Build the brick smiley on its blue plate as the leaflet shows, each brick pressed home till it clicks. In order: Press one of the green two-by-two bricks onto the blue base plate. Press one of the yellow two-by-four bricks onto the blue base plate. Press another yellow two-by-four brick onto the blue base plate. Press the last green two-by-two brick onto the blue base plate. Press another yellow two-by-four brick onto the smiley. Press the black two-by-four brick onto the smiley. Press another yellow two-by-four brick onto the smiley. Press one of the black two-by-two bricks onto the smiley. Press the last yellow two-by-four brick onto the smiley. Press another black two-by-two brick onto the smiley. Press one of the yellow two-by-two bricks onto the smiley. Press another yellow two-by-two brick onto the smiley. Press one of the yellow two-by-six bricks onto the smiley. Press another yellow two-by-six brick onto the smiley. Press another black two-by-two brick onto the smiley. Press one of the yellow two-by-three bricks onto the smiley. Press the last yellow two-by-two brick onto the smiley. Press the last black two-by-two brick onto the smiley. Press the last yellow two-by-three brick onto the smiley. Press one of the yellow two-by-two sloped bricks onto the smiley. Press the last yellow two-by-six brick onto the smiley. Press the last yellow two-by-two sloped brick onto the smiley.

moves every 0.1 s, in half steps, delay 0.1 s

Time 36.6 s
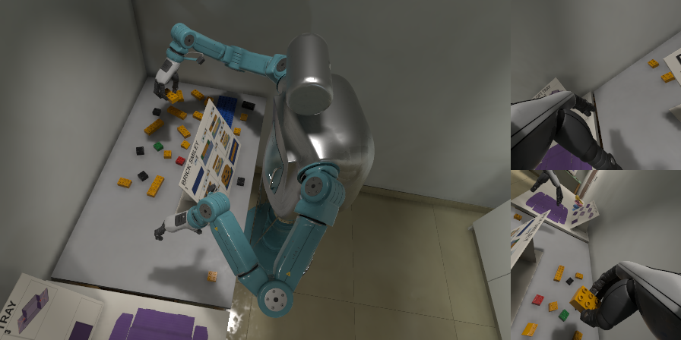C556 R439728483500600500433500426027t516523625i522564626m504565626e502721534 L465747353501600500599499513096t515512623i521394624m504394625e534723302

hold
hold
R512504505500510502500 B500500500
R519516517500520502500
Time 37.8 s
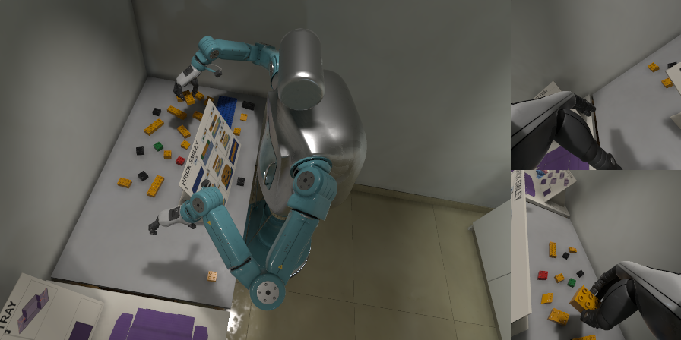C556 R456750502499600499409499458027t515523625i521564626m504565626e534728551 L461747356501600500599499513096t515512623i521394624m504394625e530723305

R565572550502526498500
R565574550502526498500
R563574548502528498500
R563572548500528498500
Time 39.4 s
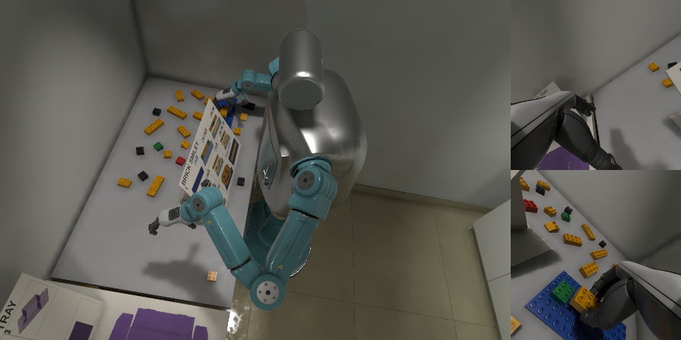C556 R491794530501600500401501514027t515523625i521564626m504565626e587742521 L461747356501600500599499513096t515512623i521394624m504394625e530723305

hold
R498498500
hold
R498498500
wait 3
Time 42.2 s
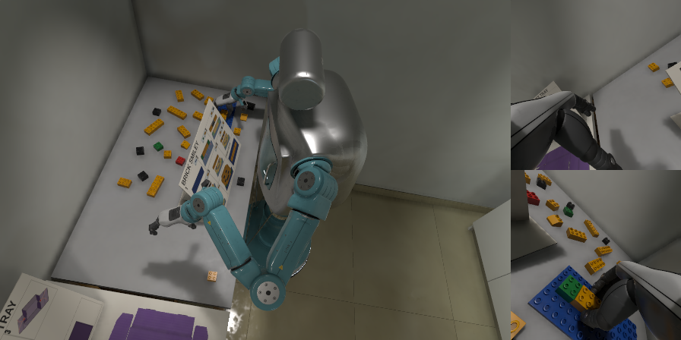C556 R491801529499600501401499514026t515523624i521563625m505564625e586745518 L461747355500600500599499513096t515512623i521394624m504394625e530723305

Ri499478491
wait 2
R506526500
R508530502t504536486m500488495
hold
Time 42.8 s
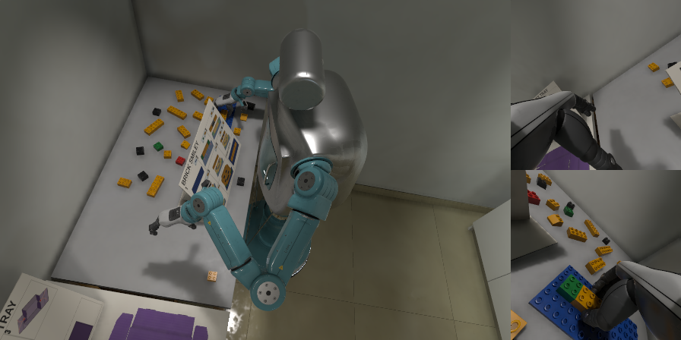C556 R491802529499600501401499514025t515523624i521563625m505564625e586745518 L462747355500600500599499513096t515512623i521394624m504394625e530723305

hold
R504514502t503533488i499480492m500489496
R502498502t502527492i499484494m500491497
R500492502t502519496i500489497m500494499
R500490502t502518496i500490497
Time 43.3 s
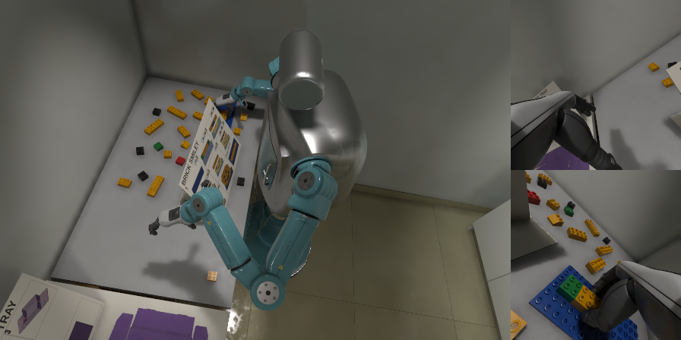C556 R491802529500600500401500514026t515523624i520563625m504564625e586745519 L461748356501600500599499513096t515512623i521394624m504394625e530723305

hold
hold
hold
Rt501514497i500492498m500495498
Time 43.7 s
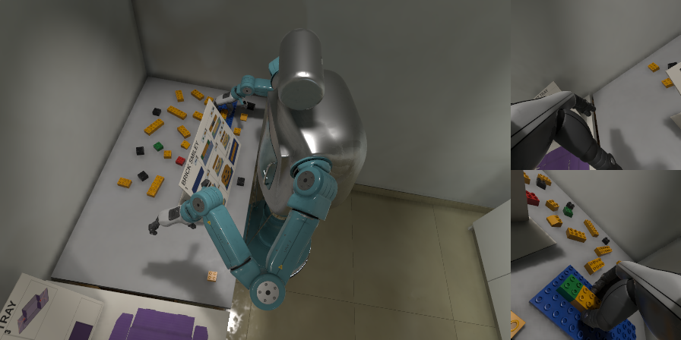C556 R491800529500600500401500515027t515522625i521564626m504565626e586744519 L461747356501600500599499513096t515512623i521394624m504394625e530723305

Rt500505499i500497499m500498499
Rt500499500i500501500m500501500
Rt500499500i500501500m500501500
Rt500499500i500502500m500502500
Rt500498500i500502500m500503500
Rt500495500i500507500m500507500
Rt500491500i500512500m500512500
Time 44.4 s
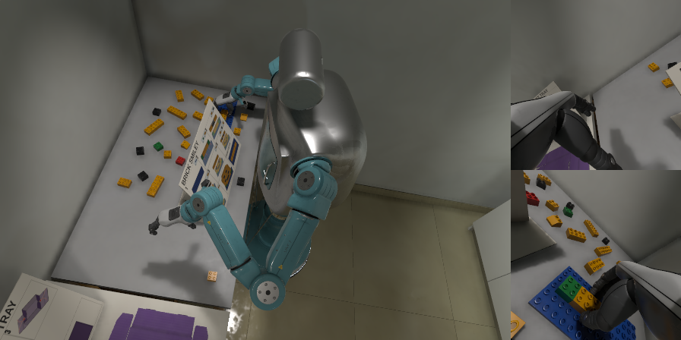C556 R491800529500600500401500515032t515520625i521567626m504567626e586744519 L461747356501600500599499513096t515512623i521394624m504394625e530723305

Ri500512500m500512500
Rt500497500
hold
hold
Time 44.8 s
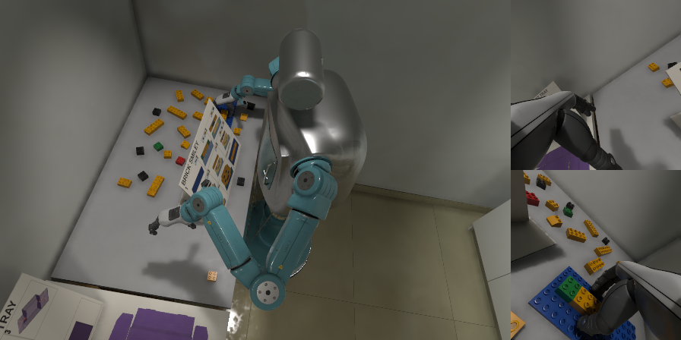C556 R491800529500600500401500515052t515512625i521579626m504580626e586744519 L461747356501600500599499513096t515512623i521394624m504394625e530723305

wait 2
R500496500
R500490500
R500486500
R500480500
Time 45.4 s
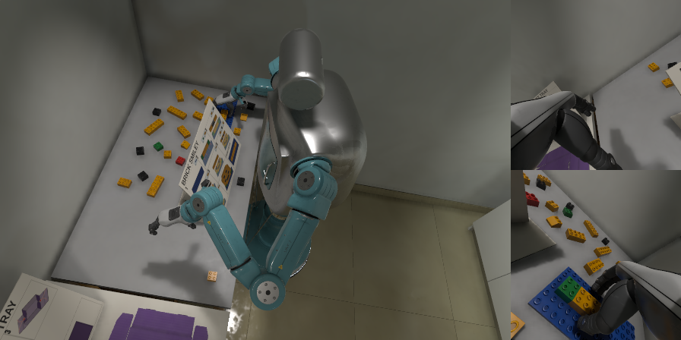C556 R491799529500600500401500515053t515513625i521580626m504581626e586744519 L461747356501600500599499513096t515512623i521394624m504394625e530723305

R506476500
R534484494
R561498488
R550510491
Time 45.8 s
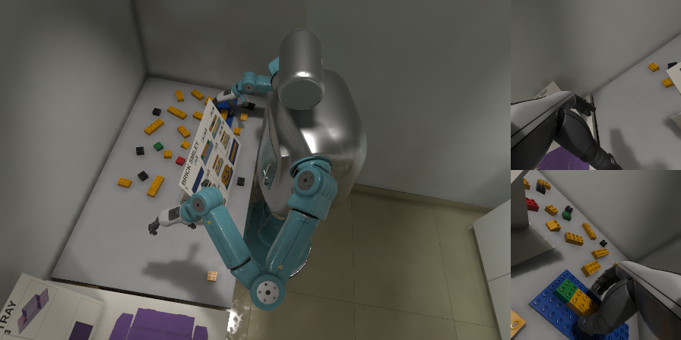C556 R494795529500600500401500515053t515513625i521580626m504581626e589742519 L461747356501600500599499513096t515512623i521394624m504394625e530723305

R520516497
R504524500
R504524500
R508530500
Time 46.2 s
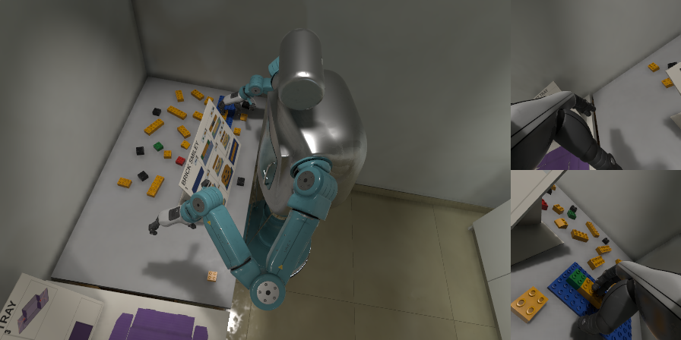C556 R500797527499600501401499515051t515513625i521579625m504579625e595739516 L461747356501600500599499513096t515512623i521394624m504394625e530723305

R510538499i501502500
R510540497i501502500
R512542497
R512542499i501504501m501503502
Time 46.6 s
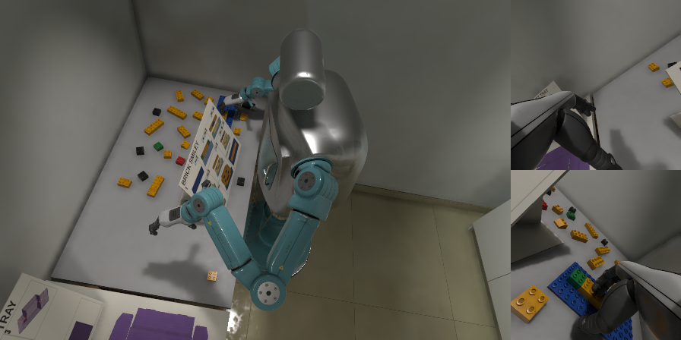C556 R500799527495600502401495514051t515513625i520578625m504579624e596738514 L462747355500600500599500513096t515512623i521394624m504394625e531723305

hold
hold
R504518500i501504502m500503503
R498496500m500504503
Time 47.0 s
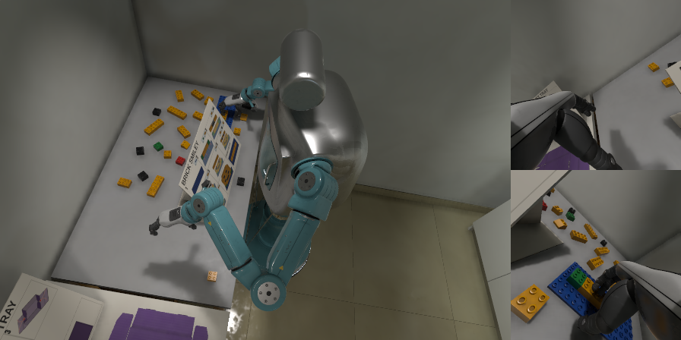C556 R500799528494600502401493515051t515513625i521579625m504579624e596738514 L462747355500600501599499513096t515512623i521394624m504394625e531723305

R494492500i501504501
R494494500500498494500i501503500
R494484498500496504500e500498502
R488474497503490510500i500500499m500499500
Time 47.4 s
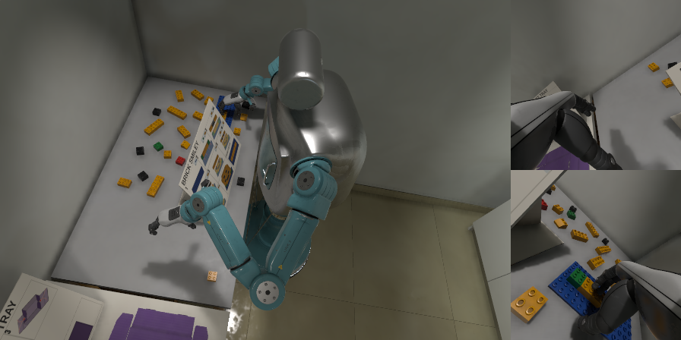C556 R500797528499600501401499514055t515513625i522583626m504583627e595738516 L461747356501600500599499513096t515512623i521394624m504394625e530723305

R460472496502478508500i499498500m500498499
R426476497500468502500i499497500
R402488496498462498500
R395496494500460496500
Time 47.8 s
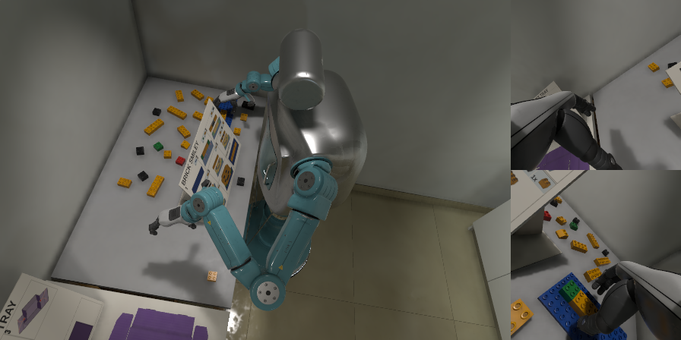C556 R491792527494600501400494500053t515513625i521581626m504581626e589738525 L461747355500600500599500513096t515512623i521394624m504394625e530723305

R406504496500460498500
R420508497500460498500
R438512500500460498500e415478549
R454512501500460500500
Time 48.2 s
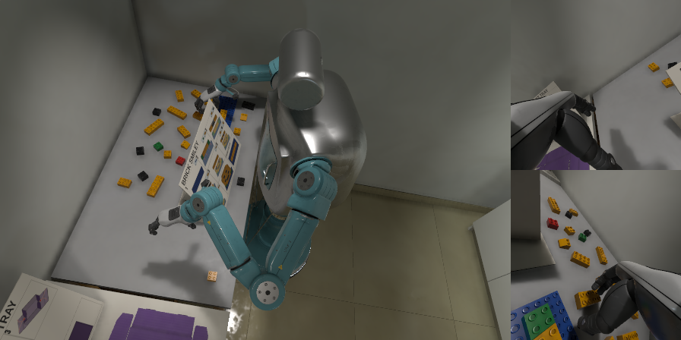C556 R471792526496600500404496471053t515513625i521580626m504581626e566735542 L461747356501600500599499513096t515512623i521394624m504394625e530723305

R470508502500460500500
R482502501500460498500
R490498501500460498500
R494494500500460500500
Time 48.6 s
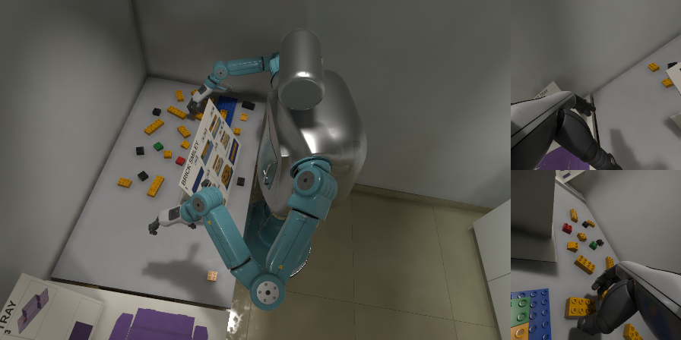C556 R464794526498600499417498444053t515513625i521580626m504581626e553730549 L461747356501600500599499513096t515512623i521394624m504394625e530723305

R496492500502460500500
R500490500502460498500
R500488500502462498500
R500490500500464498500
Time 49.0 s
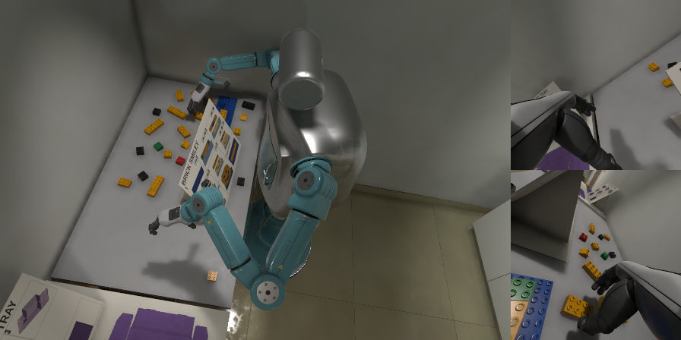C556 R463793526499600499437499422053t515513625i521580626m504581626e545728551 L461747356501600500599499513096t515512623i521394624m504394625e530723305

R500496500500470498500
R500502500502478500500
R500504500
hold
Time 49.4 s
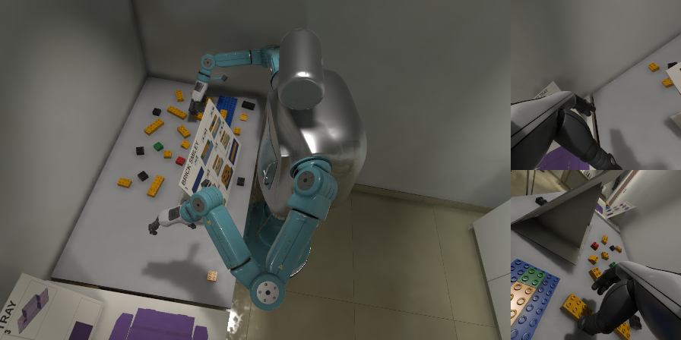C556 R463791526500600500456500410053t515513625i521580626m504581626e540727551 L461747356501600500599499513096t515512623i521394624m504394625e530723305

R500500500500500498500
hold
hold
R500526500t500504500i500494500m500494500
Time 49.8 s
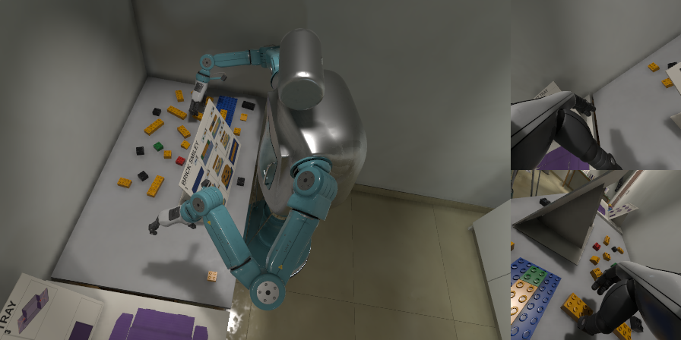C556 R463792526500600500457500410053t515513625i521580626m504581626e539727551 L461747356501600500599499513096t515512623i521394624m504394625e530723305

R500550500
R500552498t500504500i500494500m500494500
R500538500t500504500i500493500m500494500
R502524500t500504500i500493500m500494500
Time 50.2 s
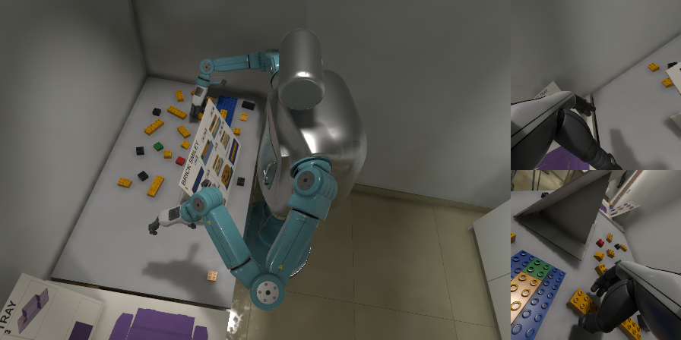C556 R463799526500600500457500410044t515516625i521575626m504575626e538732548 L461747356501600500599499513096t515512623i521394624m504394625e530723305

R500512500t500504500i500493500m500494500
Rt500505500i500493500m500494500
Rt500505500i500493500m500494500
Rt500506499m500494499
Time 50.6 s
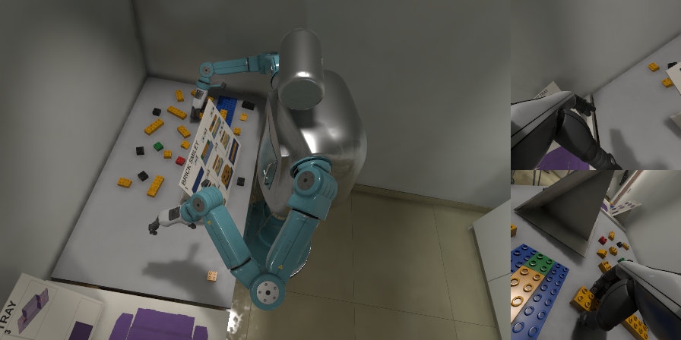C556 R463803526500600500457500410031t515521625i521566626m504568626e538733547 L461747356501600500599499513096t515512623i521394624m504394625e530723305

Rt500501499i500498499m500496499
Rt500508499i500493498m500498499
Rt501515497i500490497m500497498
Rt502520496i499488496m500495498
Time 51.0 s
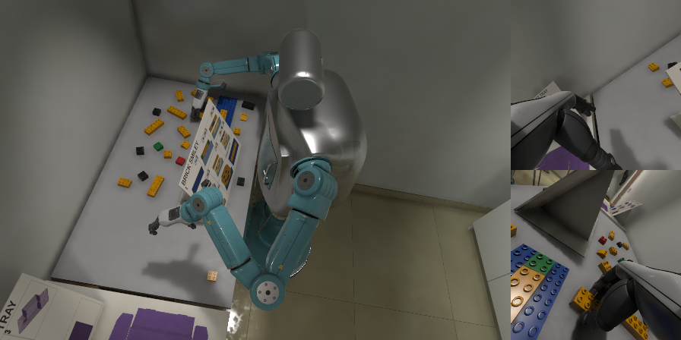C556 R463803526500600500457500410029t515521625i521564626m504564626e538733547 L461747356501600500599499513096t515512623i521394624m504394625e530723305

Ri499488496
Ri499487496m500494498
R500486500
R498460498
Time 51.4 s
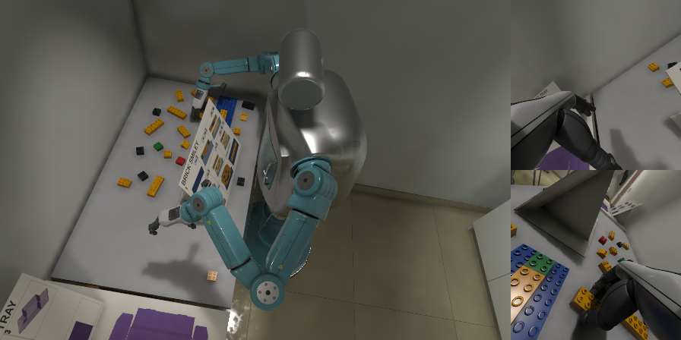C556 R463803526500600500457500410027t515522625i521563626m504564625e538733547 L461747356501600500599499513096t515512623i521394624m504394625e530723305

R500448502500508500500
R506458506500520500500
R517474509498530500500
R523482515498536500500
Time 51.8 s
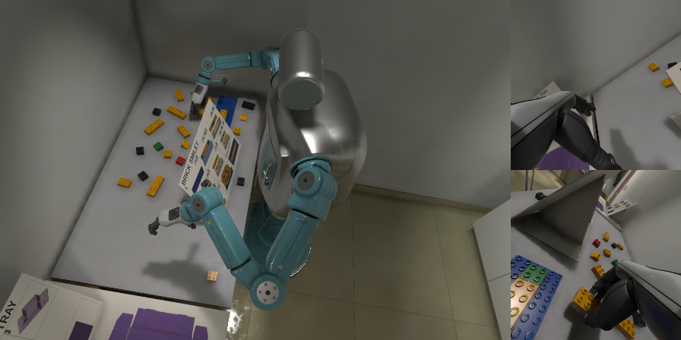C556 R464794526500600501451501413027t515522625i521563626m504564625e541728551 L461747356501600500599499513096t515512623i521394624m504394625e530723305

R527488518500538500500
R531492520500538500500
R533494522500538500500
R535496522500538500500
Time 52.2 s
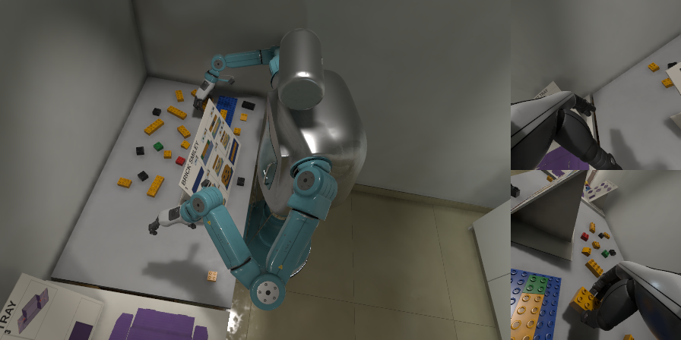C556 R469791530500600500429500429027t515522625i521563626m504564625e553725552 L461747356501600500599499513096t515512623i521394624m504394625e530723305

R535496522500538500500
R536496524500538500500
R536496524500538500500
R538498524500538498500
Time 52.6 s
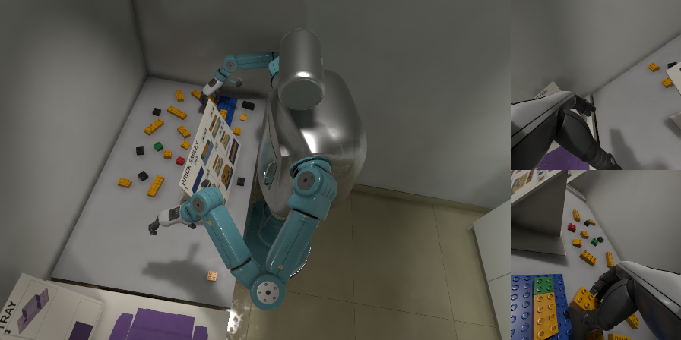C556 R477790535500600500412500452027t515522625i521563626m504564625e566726549 L461747356501600500599499513096t515512623i521394624m504394625e530723305

R538498524500538498500
R536498524500538500500
R533498522502538500500
R533500522500538500500
